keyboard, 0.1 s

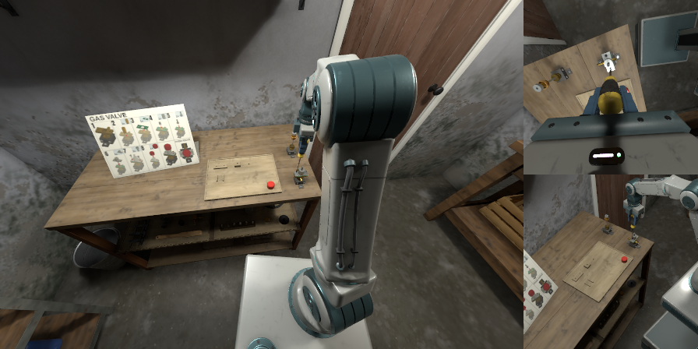R 160 465 535, 0 100 0, -11 0 -99, 33. Camera 691, 0 77 64, 100 0 0

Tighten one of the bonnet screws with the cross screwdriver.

> q13 x9
